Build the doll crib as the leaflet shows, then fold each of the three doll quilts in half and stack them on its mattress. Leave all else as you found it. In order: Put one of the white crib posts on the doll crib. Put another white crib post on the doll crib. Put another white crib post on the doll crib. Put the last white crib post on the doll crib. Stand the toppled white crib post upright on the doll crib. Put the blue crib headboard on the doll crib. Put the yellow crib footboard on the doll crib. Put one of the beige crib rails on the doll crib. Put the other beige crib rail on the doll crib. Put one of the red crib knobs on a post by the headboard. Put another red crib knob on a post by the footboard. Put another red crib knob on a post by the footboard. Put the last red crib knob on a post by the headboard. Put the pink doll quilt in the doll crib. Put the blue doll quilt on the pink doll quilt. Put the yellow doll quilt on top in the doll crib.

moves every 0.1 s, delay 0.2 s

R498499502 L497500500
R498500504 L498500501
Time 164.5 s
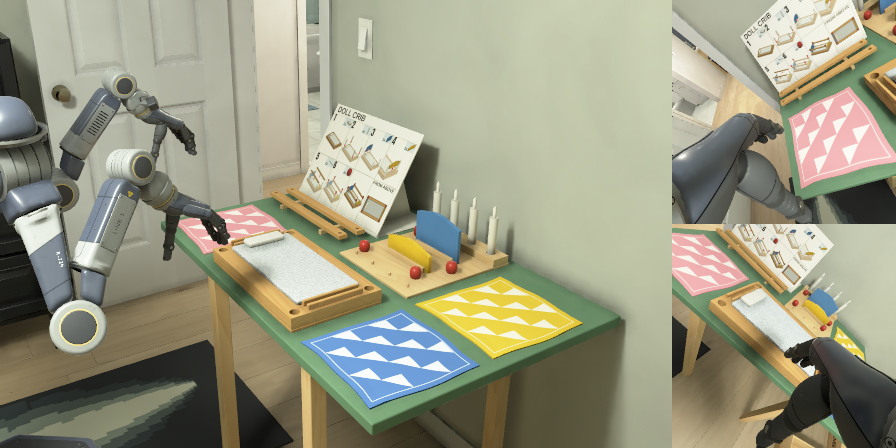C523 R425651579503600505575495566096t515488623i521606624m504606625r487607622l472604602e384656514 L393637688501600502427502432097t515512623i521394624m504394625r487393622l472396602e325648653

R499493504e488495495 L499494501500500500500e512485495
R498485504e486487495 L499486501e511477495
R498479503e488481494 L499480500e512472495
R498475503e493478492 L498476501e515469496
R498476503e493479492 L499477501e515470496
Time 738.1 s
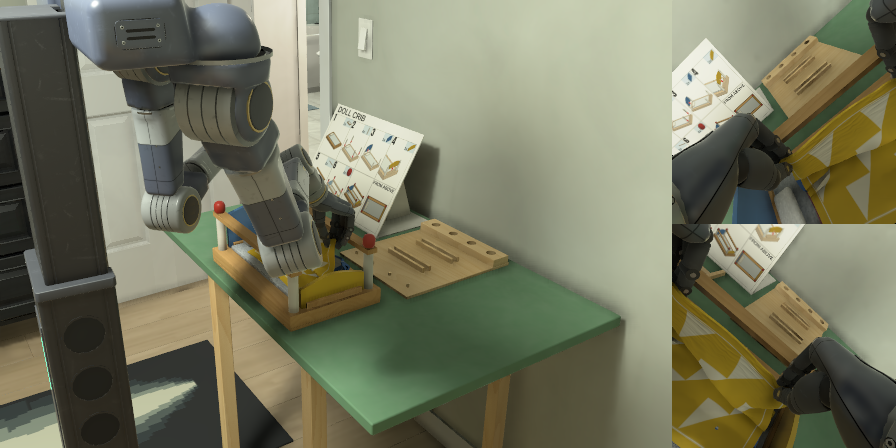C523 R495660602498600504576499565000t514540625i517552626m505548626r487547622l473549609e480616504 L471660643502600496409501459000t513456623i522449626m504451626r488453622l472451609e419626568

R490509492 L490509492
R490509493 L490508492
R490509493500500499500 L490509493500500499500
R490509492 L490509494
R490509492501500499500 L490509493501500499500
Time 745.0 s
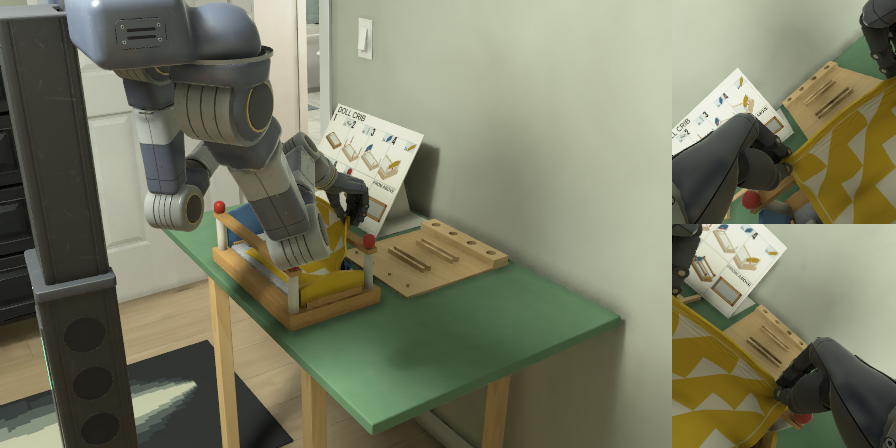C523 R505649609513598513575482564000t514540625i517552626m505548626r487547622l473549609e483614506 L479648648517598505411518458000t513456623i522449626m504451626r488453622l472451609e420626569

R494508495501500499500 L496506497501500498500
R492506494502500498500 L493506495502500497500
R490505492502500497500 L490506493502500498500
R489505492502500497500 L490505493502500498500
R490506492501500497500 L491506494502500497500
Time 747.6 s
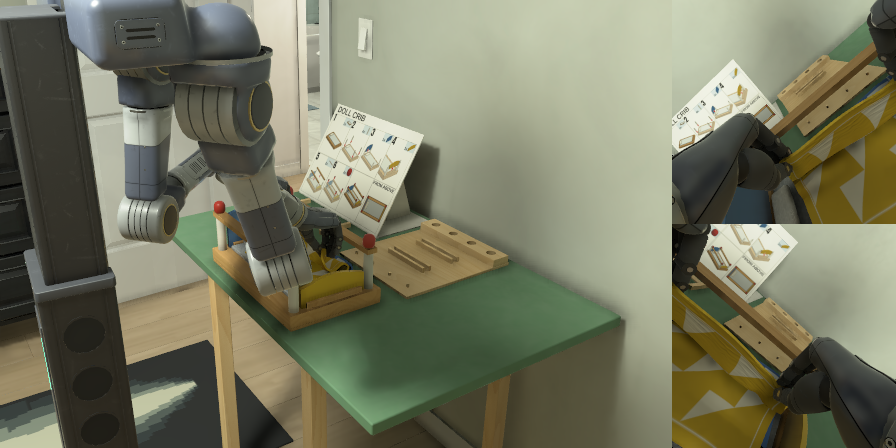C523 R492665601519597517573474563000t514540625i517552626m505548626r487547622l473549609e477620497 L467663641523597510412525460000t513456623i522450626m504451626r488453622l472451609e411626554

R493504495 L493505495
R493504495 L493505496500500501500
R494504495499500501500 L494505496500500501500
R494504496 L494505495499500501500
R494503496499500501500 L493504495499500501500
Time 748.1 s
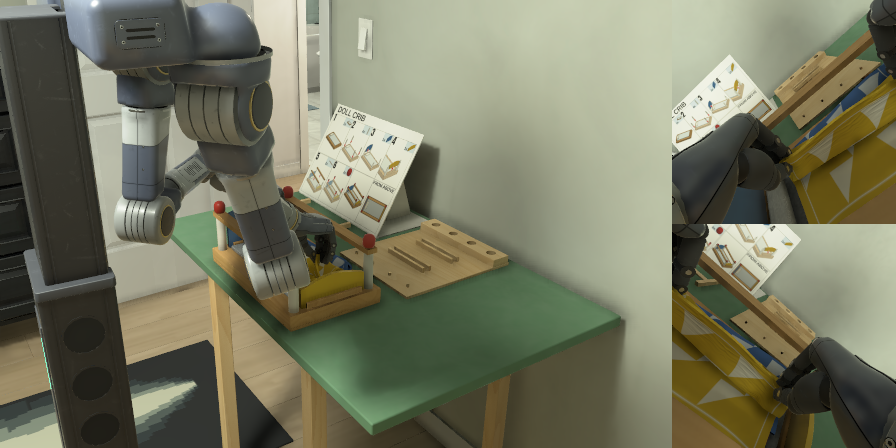C523 R488667599518597516574475563000t514540625i517552626m505548626r487547622l473549609e475621496 L463666639522597509412524459000t513456623i522450626m504451626r488453622l472451609e410625552

R493504495499500501500 L493504495499500502500
R494504495499500502500 L493504495
R494504495 L494504495499500501500
R495503496500500501500 L495504496499500501500
R496502497 L496503497
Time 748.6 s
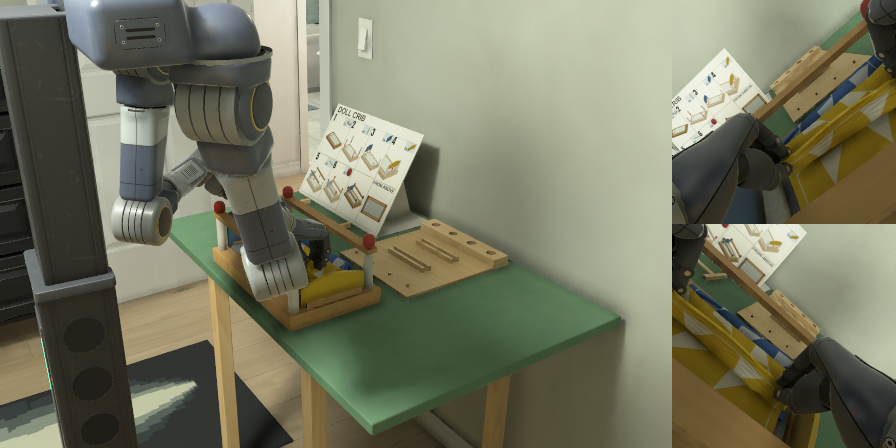C523 R485670597515598514574479563000t514540625i517552626m505548626r487547622l473549609e475621495 L460669637520598508411521459000t513456623i522449626m504451626r488453622l472451609e409625550

R497501497499500501500 L497501497500501501500
L498500498
hold
R500500499
hold
hold
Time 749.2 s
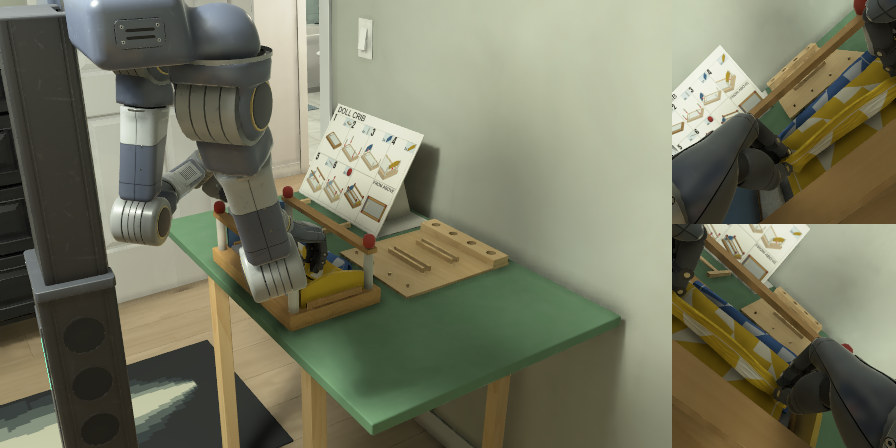C523 R483671596514598513575481564000t514540625i517552626m505548626r487547622l473549609e474622494 L458670636518598507411520459000t513456623i522449626m504451626r488453622l472451609e409625550

R499499498 L499499499500500501500
R498500498500500501500 L498499498499500501500
R497500497499500502500 L497500497498500502500
R497500497498500503500 L496500497498500503500
R497501497498500504500 L497500497498500503500
R497501497498499503500 L497501498498500503500
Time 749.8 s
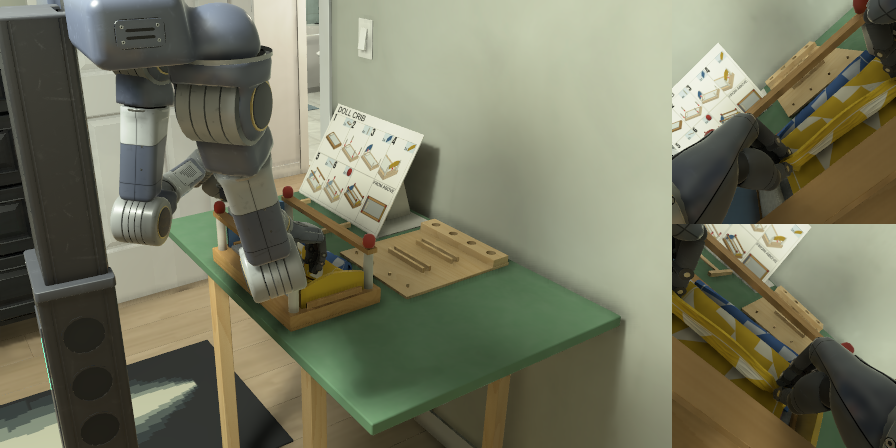C523 R483671595512598513575482564000t514540625i517552626m505548626r487547622l473549609e474622494 L457671635516599505410517459000t513456623i522449626m504451626r488453622l472451609e409625550

R497502497498499503500 L497502498498500503500
R498502497498500504500 L497501497498500503500
R498501498498500503500 L498501497499500503500
R498501498499500502500 L499501498499500502500
hold
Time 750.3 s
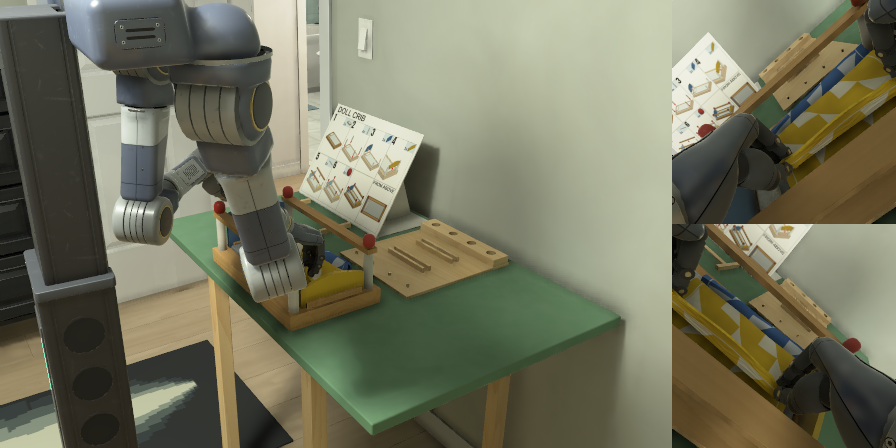C523 R481672594505599509575490565000t514540625i517552626m505548626r487547622l473549609e474622494 L456672634510599501410510458000t513456623i522449626m504451626r488453622l472451609e409625551

hold
hold
Rt503522491i503486495m499493496r500502500l499501500 Lt504483493i498514494m501506497r500498500l500499501
Rt502510496i503495498m499501498r500507500l499505500 Lt503494497i499504497m501499498r499493500l499494501
Rt501497499i502506499m499511500r500510500l499511501 Lt502507501i499493500m500491500r500487500l500488501
Rt499492500i500512501m500513500r500512500l500510500 Lt501512502i498488501m500489500r500490500l501491500
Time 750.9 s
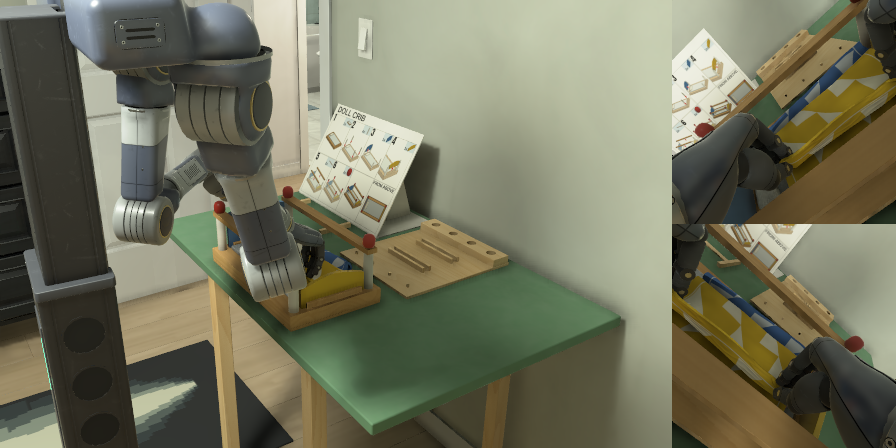C523 R480673594504600508576492565000t515541625i520552626m504548626r487548622l472550609e474622495 L455672634509600500409508458000t514456623i524450626m504451626r488452622l472450609e410625551

Rt500490500i500509499m500511500r500509500l500507500 Lt502514502i498491499m500490500r500492500l501492500
Rt500493501i500505500m500505500l501506499 Lt501508501m500495500r500496500l500495499
Rt500498500i500500499m500501500 Lt500502500i499499500
hold
Li500501500
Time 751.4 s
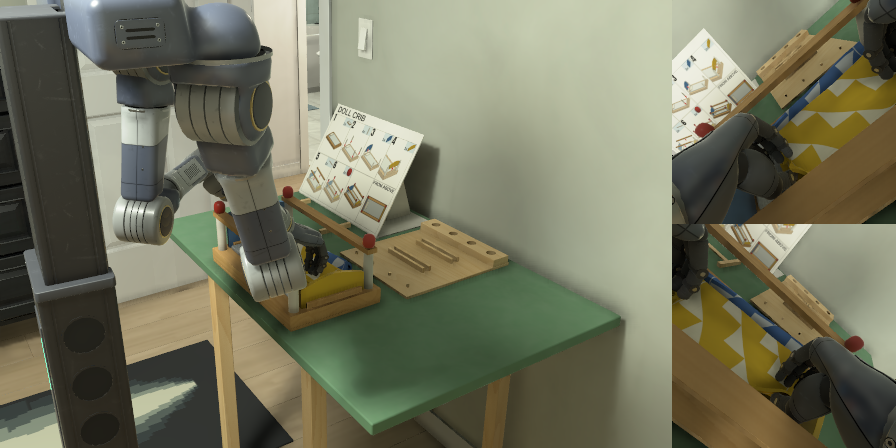C523 R480673594504600508576492565016t515532624i521562625m504562626r487562622l472563609e474622495 L455672634509600500409508458016t515469625i521438625m504438625r487439622l472437609e410625551

hold
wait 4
R499497498499500500500 L499496498500500501500
R499494498499500501500 L498493498
R499490498499500502500 L497491498499500502500
R499488497498500503500 L497489499498500503500
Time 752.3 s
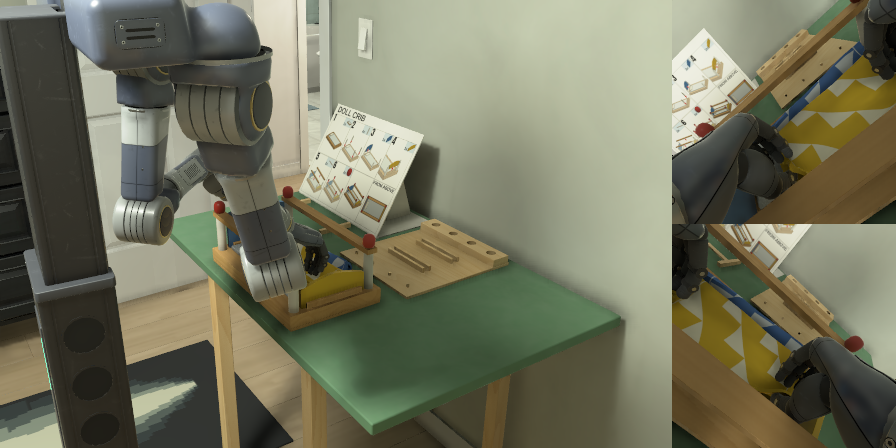C523 R480672594504600507576493565015t515532624i521562625m504562626r487562622l473564609e474622495 L455672634508600500409507458015t515468624i521439625m504438625r487438622l472436609e410625551

R499487497498499503500 L498487499498501504500
R500487497498498503500 L498487500498501504500
R500488497497498504500 L499487501498502504500
R501488497497498504500 L499488501498502504500
R503488497497498504500 L500488501498502504500
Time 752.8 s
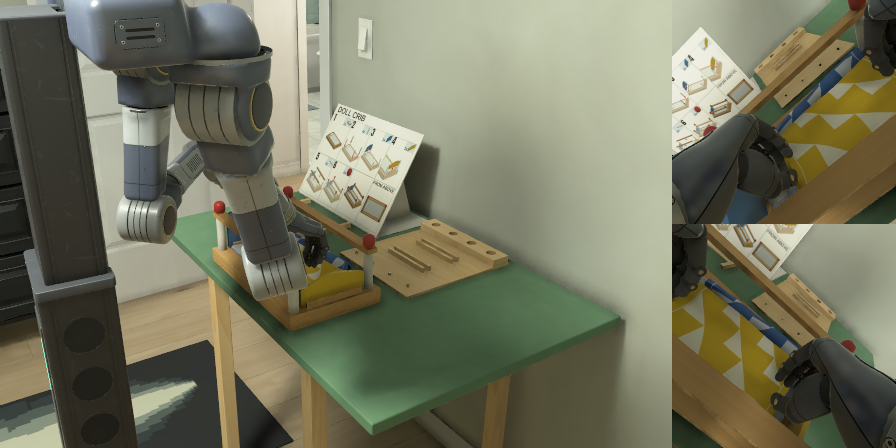C523 R480666593498600504575499567015t515532624i521562625m504562626r487562622l473564609e475621495 L454666634502600497409501459015t515468624i521439625m504438625r487438622l472436609e411626554

R504489497497498504500 L500489502498502505500
R505489497496498503500 L501489503498502505500
R506489498496498503500 L502489504498502504500
R507489499497498503500 L503489505499502504500
R508490499497499503500 L503490506499502505500
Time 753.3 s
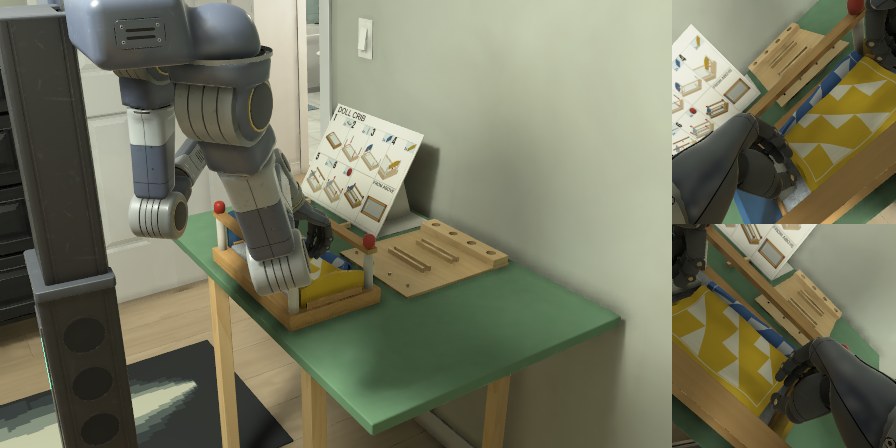C523 R481660591491600497572509569015t515532624i521562625m504562626r487562622l473564609e477620497 L453660635493600493408491463015t515468624i521439625m504438625r487438622l472436609e415626561

R507492499497499503500 L503492505499501504500
R505494498498499502500 L502494503499501503500
R502497498499499501500
R500498499
hold
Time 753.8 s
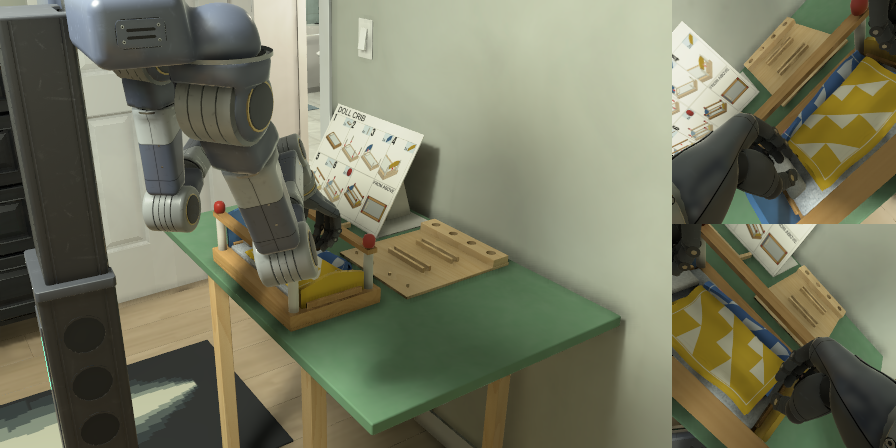C523 R485656591486599491569516570015t515532624i521562625m504562626r487562622l473564609e479619500 L455655639486599491408483466015t515468624i521439625m504438625r487438622l472436609e419626568

hold
R502494497t500496500i500504500m500504500r500505500l500504500 L500494502t500504500i500496500m500496500r500495500l501496500
R506488496500499501500t500487500i500512500m500513500r500513500l500512500 L499488505499501501500t500512500i500487500m500488500r500487500l500488500e503499514
R509483494499498502500t500480500i500520500m500519500r500520500l499519501 L498483509498502502500t500520500i500480500m500483500r500480500l500484500
R512480492499497503500t500475500i500524500m500524500r500524500l500521500 L497480513498502502500t500525500i500475500m500479500r500476500l500480500
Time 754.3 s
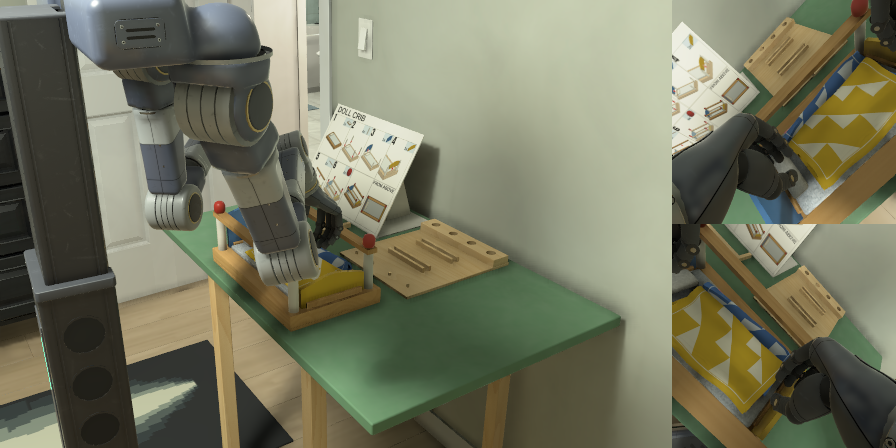C523 R486654591485598490569517571019t515530624i521564625m504564626r487565622l473567609e479619500 L455653639485598491407483466020t515470625i521436625m504436625r487435622l472433609e420626569

R513481490499496503500t500474500i500526500m500522500r500521501l500520497 L497481514499503501500t500526500i500474500m500475500r500479501l500479497
R513485489499496502500t500477499i500521500m500525500r500524499l501517494 L496484515499503501500t500524498i500479499m500474499r500476500l501480494
R514488487500497502500t500484498l500513494 L495487516498502502500t500516498i500488499m500482499
R514491485500497502500i500507498m500509499 L494490517498502501500i500493499l500492496
R514494484500496502500i500503499 L493492518499503501500m500497500r500497499
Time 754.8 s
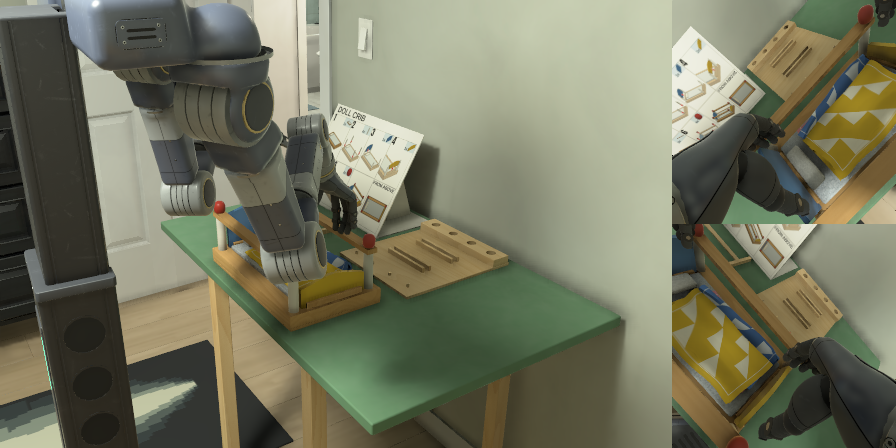C523 R493645586481598488563521575094t515492624i521602625m504601626r487602622l472599605e482618500 L453644648481598488407479471094t515507624i521399625m504399625r487398623l472401605e425624582

R516495483500496502500r500501500 L492493519499503501500
R517495481500496502500 L492494520499503501500
R517496479500496501500 L491495520
R516497480500496501500 L490496520500502500500
R516497480500496501500 L490497520500503500500
